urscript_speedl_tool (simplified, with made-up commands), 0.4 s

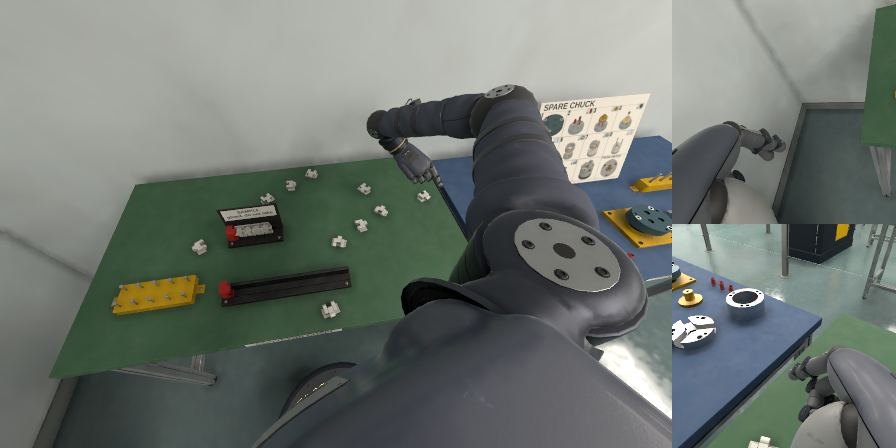R 281 526 585, 51 81 29, 51 -1 -86, 72, tips 15 -12 123, 15 106 124, 6 44 75, -10 40 66, -21 39 60. L -595 273 -174, 13 99 6, 75 -6 -66, 96, tips 15 12 123, 24 -105 124, 6 -106 125, -10 -40 67, -21 -39 59. Base. Head -39 54. Camera 650, 0 81 59, 100 0 0

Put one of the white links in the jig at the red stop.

right: speedl(in_tool([0.000, 0.000, 0.000, 0.00, 0.00, 0.00]), a=5)
right: rq_move(64)
right: set_thumb([0.000, 0.000, 0.000])
right: set_index([0.000, 0.000, 0.000])
right: set_middle([0.000, 0.000, 0.000])
right: set_ring([0.000, 0.000, 0.000])
right: set_little([0.000, 0.000, 0.000])
left: speedl(in_tool([0.015, -0.075, 0.168, -0.14, 0.20, -0.11]), a=5)
left: rq_move(0)
left: set_thumb([0.000, 0.000, 0.000])
left: set_index([0.000, 0.000, 0.000])
left: set_middle([0.000, 0.000, 0.000])
left: set_ring([0.000, 0.000, 0.000])
left: set_little([0.000, 0.000, 0.000])
set_base([0.000, 0.000, 0.000])
set_head([0.00, 0.00])
